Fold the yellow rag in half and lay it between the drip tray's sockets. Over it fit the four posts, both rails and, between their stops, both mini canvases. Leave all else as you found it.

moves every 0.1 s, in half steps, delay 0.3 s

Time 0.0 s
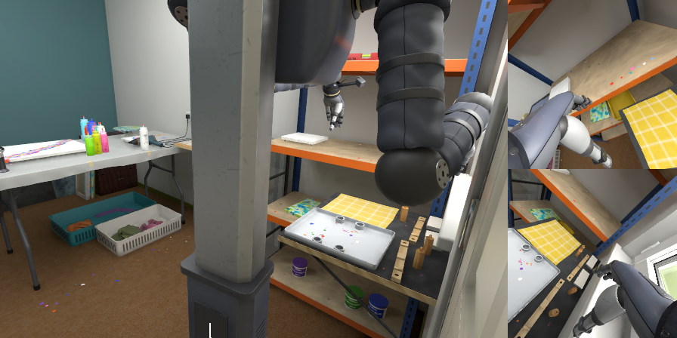C517 R625558424500600500549500587096t515488623i521606624m504606625r487607622l472604602e561530349 L584538530500600500451500413096t515512623i521394624m504394625r487393622l472396602e492500500

hold
B500500503
B500500510
B500500520
L498500502 B500500530
B500500539
R498498504 L496500502 B500500548
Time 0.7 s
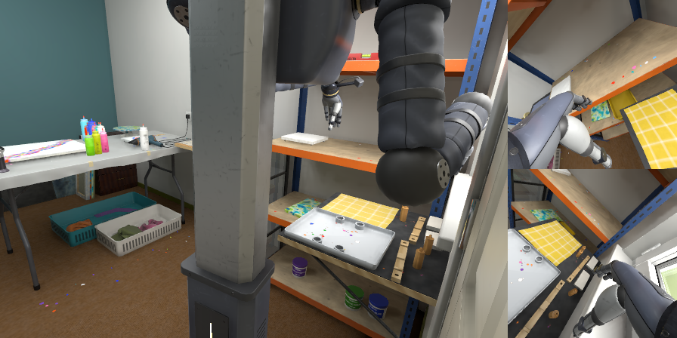C517 R625558426500600500547500588096t515488623i521606624m504606625r487607622l472604602e561530349 L582538531500600500453500412096t515512623i521394624m504394625r487393622l472396602e491500500

L496500502 B500500556
B500500562
B500500568
R498500500 B500500573
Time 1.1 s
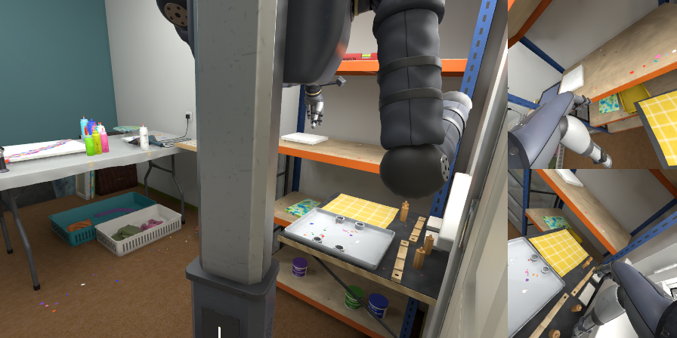C517 R620558441500600500536500593096t515488623i521606624m504606625r487607622l472604602e566530356 L563538540500600500465500406096t515512623i521394624m504394625r487393622l472396602e479500497

L498500500 B500500577
B500500579
B500500581
R500500500 B500500581
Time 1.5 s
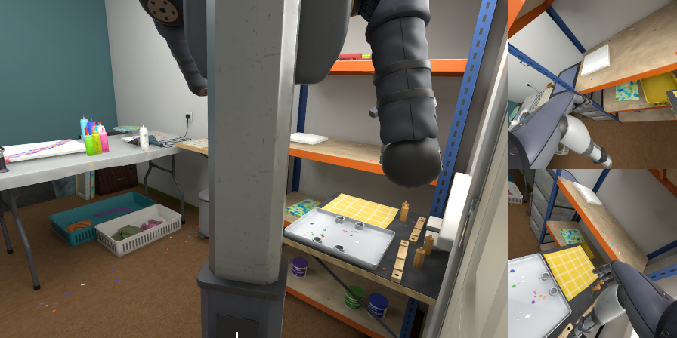C517 R607558464500600500515500599096t515488623i521606624m504606625r487607622l472604602e572531369 L531538549500600500485500401096t515512623i521394624m504394625r487393622l472396602e458500490

B500500580
B500500578
B500500574
B500500569
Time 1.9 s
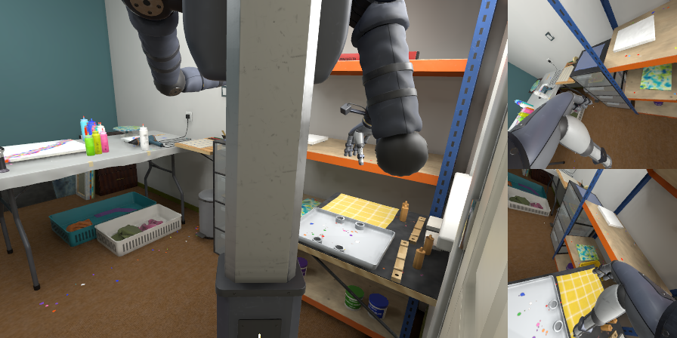C517 R587558486500600500491500600096t515488623i521606624m504606625r487607622l472604602e576531386 L493538550500600500509500400096t515512623i521394624m504394625r487393622l472396602e436500475

B500500563
B500500557
B500500549
L502498500 B500500541
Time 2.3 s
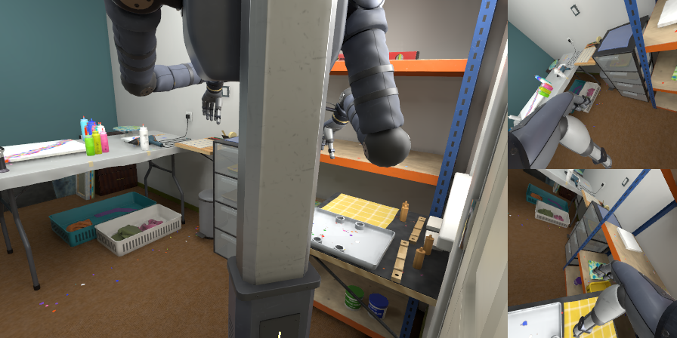C517 R565558502500600500470500595096t515488623i521606624m504606625r487607622l472604602e576531402 L459538544500600500531500405096t515512623i521394624m504394625r487393622l472396602e420500458

R502500498 L504498500 B500500531
B500500522
B500500512
R504500500 L504500500
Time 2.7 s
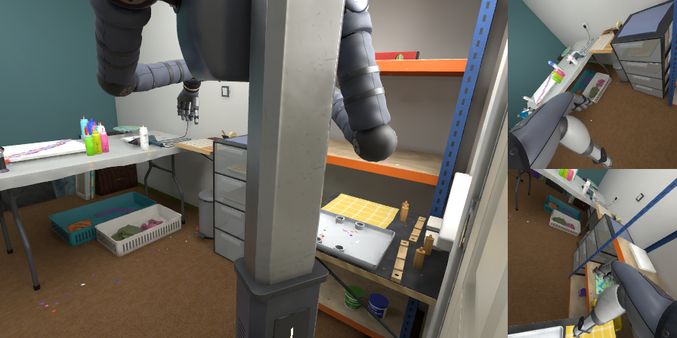C517 R549558509500600500456500590096t515488623i521606624m504606625r487607622l472604602e574531412 L438538536500600500544500410096t515512623i521394624m504394625r487393622l472396602e411500444

hold
hold
L498500500
hold
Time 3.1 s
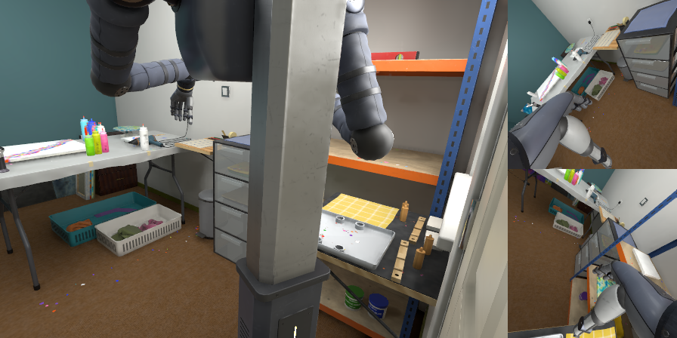C517 R546558510500600500454500589096t515488623i521606624m504606625r487607622l472604602e573530415 L434538533500600500547500412096t515512623i521394624m504394625r487393622l472396602e409500440

L498500500
hold
hold
hold
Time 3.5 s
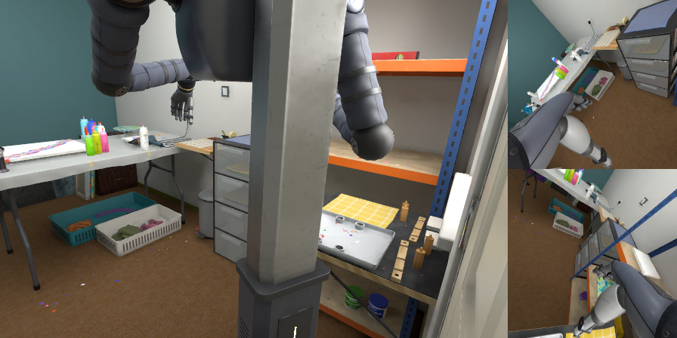C517 R546558510500600500454500589096t515488623i521606624m504606625r487607622l472604602e573530415 L434538534500600500547500412096t515512623i521394624m504394625r487393622l472396602e409500440

Ri499500500m500495500r500499500
Ri497500500m500471496r500482501l500495503
Ri495500500m501446477r501452490l503467506
Ri495500500m502446460r502437461l507440489
Rm502467455r502455449l507441460
Rm501489470r502480458l502468454
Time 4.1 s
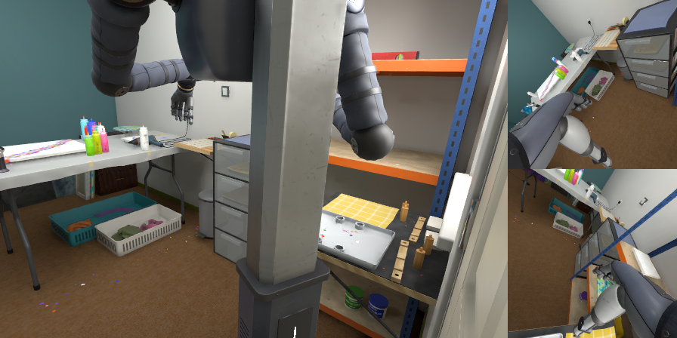C517 R546558510500600500454500589096t515488623i520606624m504598625r487603622l472604603e573530415 L434538534500600500547500412096t515512623i521394624m504394625r487393622l472396602e409500440

Rr501497482l501494468
Rr500499496l501501491
Rr500501496l501501496
Rr500501496 Lm500501500
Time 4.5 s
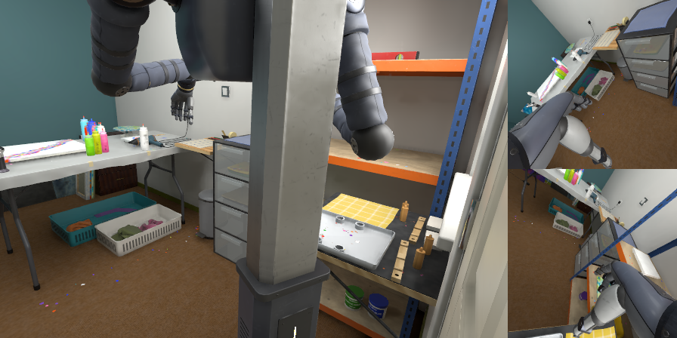C517 R546558510500600500454500589072t515488623i515605624m506544578r490541574l478537572e573530415 L434538534500600500547500411096t515512623i521394624m504394625r487393622l472396602e409500440

Rl500500498 Li498500500m500515500r500508501l500501501
Rl500500499 Li496500500m500547485r500538496l502520507
Li495500500m501555465r502563471l505552498
Lm502543453r502555450l507563472
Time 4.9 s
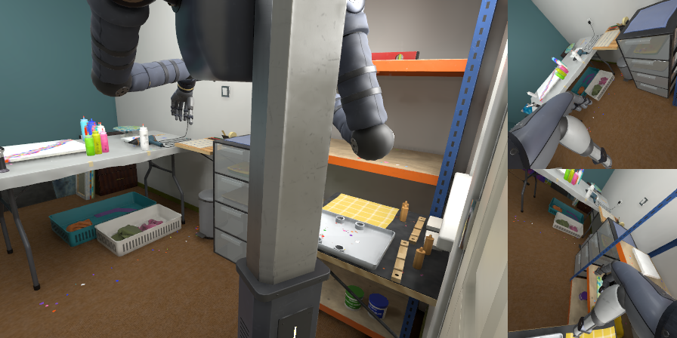C517 R546558510500600500454500589072t515488623i515605624m506544575r490540568l479539561e573530415 L434538534500600500547500412096t515512623i521394624m504394625r487393622l472396602e409500440

Li498500500m502519463r502529451l505543452
Lr501506472l503516462
Ll500499482
Lr501499497l500499495
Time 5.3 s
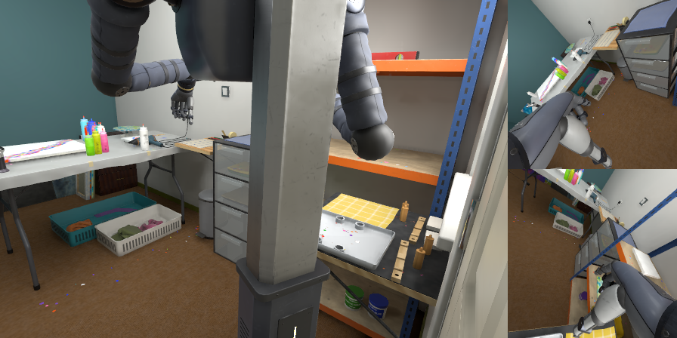C517 R546558510500600500454500589072t515488623i515605624m506544575r490540566l479539560e573530415 L434538534500600500547500412074t515512623i516395624m505451593r489454596l476446601e409500440

Lr500500498l500499497
Lr500500498
Lr500500499
Rt500504501i500491502 L500500498500502500500t500496501i499504501
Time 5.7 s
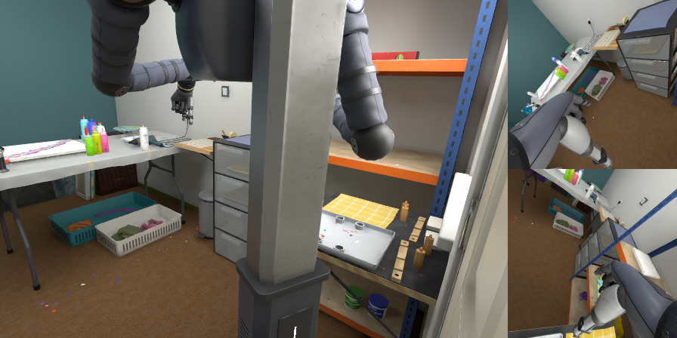C517 R546558510500600500454500589072t515488623i515605624m506544575r490540566l479539560e573530415 L434538534500600500547500412072t515512623i516395624m506456575r490460567l478461561e409500440

Rt500512502i500483502 L501502490500510500500t500488501i499511501l500500499
Rt500511501i500484501 L503504478500522500500t500489501i500511501
Rt500513500i500489500 L506508470500530500500t500487500i500513500
Rt500510500i500489500 L504512466500534500500t500488500i500513500
Rt500511500i500495500 L504514464500538500500t500487500i500513500
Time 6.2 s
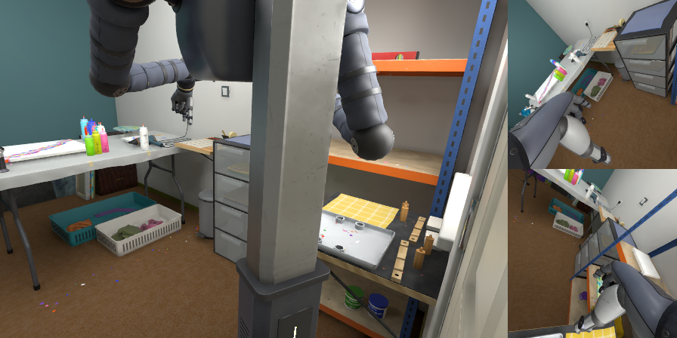C517 R546558510500600500454500589058t515495625i515593626m506544575r490540566l479539560e573530415 L435538532500600500542500409060t515505624i515403625m506457575r490460566l478461560e408500439

R498500500t500506500i500496500 L506514464500538498500t500496500i500504500
R482498502500494500500t500504500i500497500e515498508 L508514467500536498500t500491500i501508500m500500498r500500498l501500499
R459498505500488500500t500503500e534494522 L506514466500536500500t500501500i500501500m500500499r499500500l501500500
R435500506500482500500t500503500e542492539 L506514464500538500500t500494500i500507500m500500499r500500499l501500499
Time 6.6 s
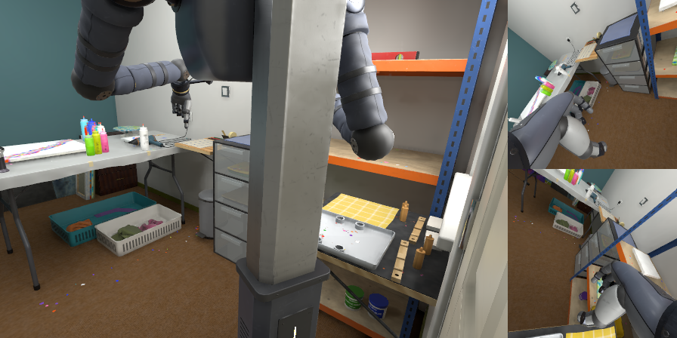C517 R546558510500600500454500589039t515508625i515582626m506544575r490540566l479539560e573530415 L436541525500600500516500401038t515490624i515418625m506457575r490460566l478461560e402502432

R412504508500476500500t500504500e520502549 L506512464500538500500t500499500i500499500m500500501r500500501l500500501
R400504508500474500500t500502500i500496500m500500499 L506512466500536500500t500495500i500505500m500500501l500501500
R396504510500472502500t500508499i500491499m500500497r500500498l500500498 L504514466498536498500t499500500i500498500l500500501
R394504509500472502500t500501500i500501500m501500500r500500499l501500500 L504514466498538498500t500501500
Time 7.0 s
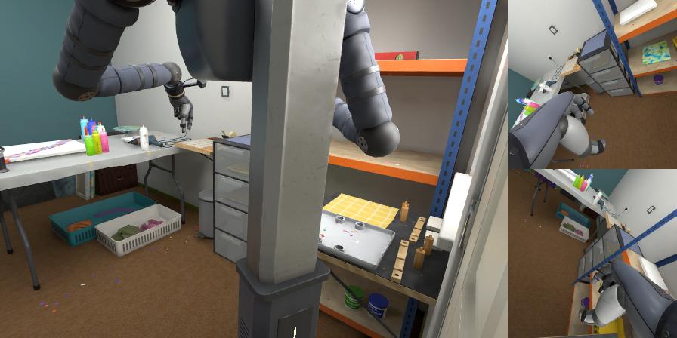C517 R536558511500600500445500583034t515512625i515579626m506544575r490540566l479539560e579529420 L438544517500600501488501401032t515487624i515422625m506456573r490460565l479461559e395503424

R396504510500472500500m500500501 L504514466500538500500t500501500
R398504508502472500500r500500501l500500501 L506512466500536500500
R398504508502472502500e447512552 L508514465500536500500
R398504508500472502500e441508553 L508514465500538500500
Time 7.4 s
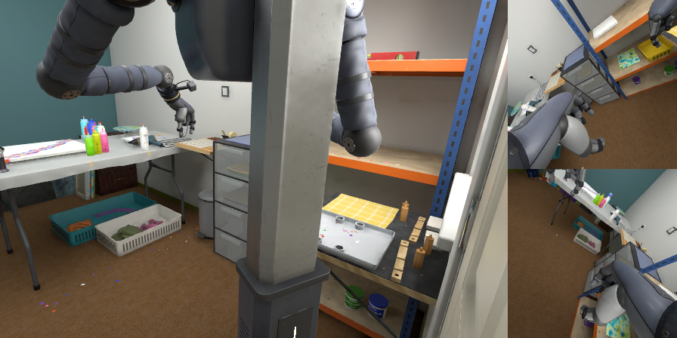C517 R513559513500600500429500570028t515517624i515576625m506544573r490540565l479539559e574533432 L439546510500600500461500408031t515485624i515422625m506456574r490460566l479461560e390501419

R396504508500472502500e456500567 L506514464500538498500
R396504510500472502500e465492574 L504512466500538498500
R398504510500472502500e457490571 L506514466498536500500
R400504508500472502500e459484576 L508512467498536500500
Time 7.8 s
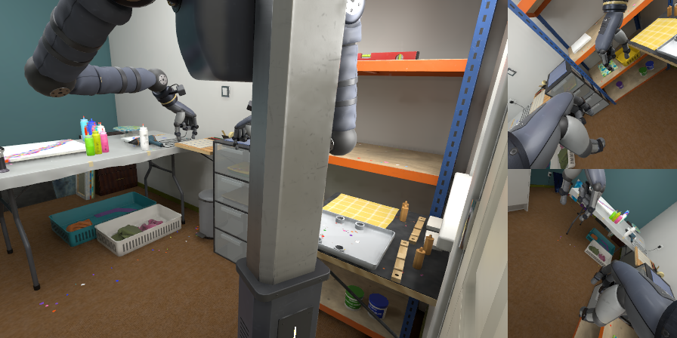C517 R491560514500600500415500553032t515515625i515579626m506544575r490540566l478539560e563535444 L441549503500600501437500422032t515485624i515421625m506456574r490460566l479461560e387500415

R404504509500474502500e455482569 L506514464500538500500
R425502507502480502500e463480556 L504514464500538500500
R445500503502486502500e479482544 L506514464500538500500
R474500501500492502500e493488527 L506512464500538500500
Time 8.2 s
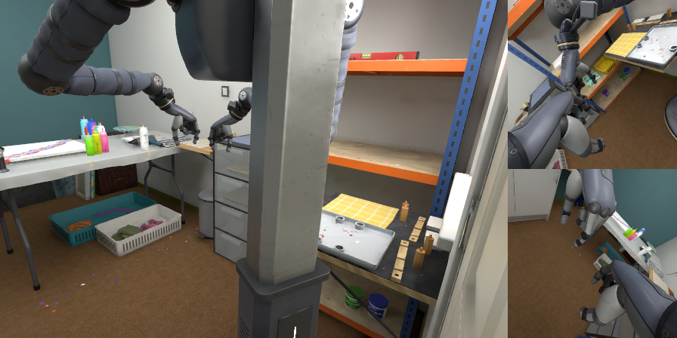C517 R468561516500600500406500534032t515515625i515579626m506544575r490540566l478539560e553533460 L442552495501600500418501442032t515485624i515421625m506456574r490460566l479461560e385499413

R494500501 L508512467500536500500
L508512467500536500500
L508514465500538500500
L506514464500538500500
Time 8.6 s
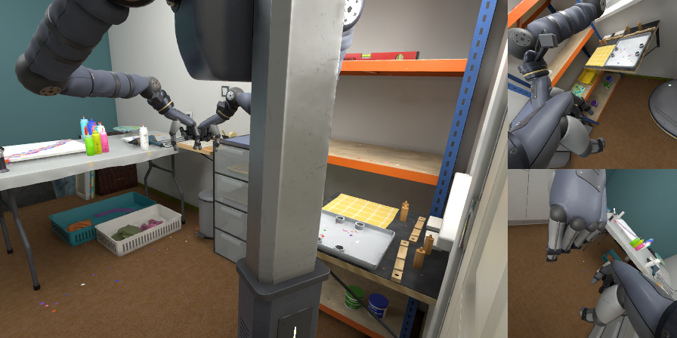C517 R458561516499600500403499525032t515515625i515579626m506544575r490540566l478539560e548529470 L443555488501600501405501468032t515485624i515421625m506456574r490460566l479461560e385499412

L506514464498536500500
L506514466498536500500
L506514466500536500500
L506512468500534500500
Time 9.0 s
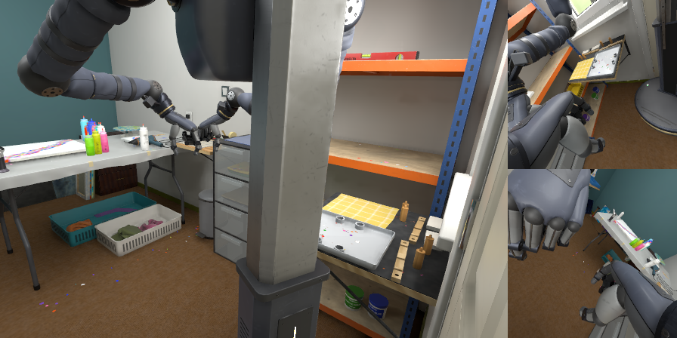C517 R458561516499600500403499525032t515515625i515579626m506544575r490540566l478539560e548529470 L445558480501600501400501495032t515485624i515421625m506456574r490460566l479461560e386500413

L505508474500528500500e501496510
L504504486500516500500
hold
L500500500
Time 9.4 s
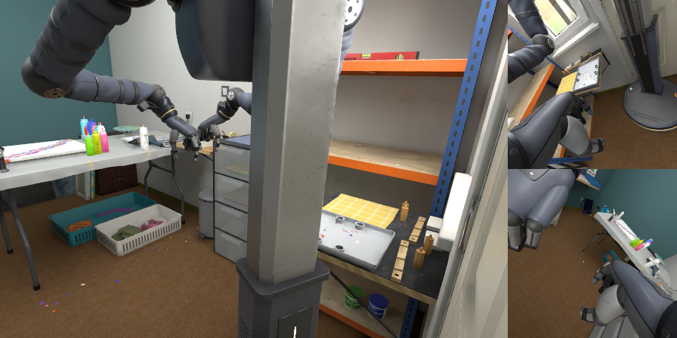C517 R459561516499600500403499525032t515515625i515579626m506544575r490540566l478539560e548529470 L447561473501600500402501521032t515485624i515421625m506456574r490460566l479461560e387501414

hold
hold
Le511518491
Le522538485
Le528544481
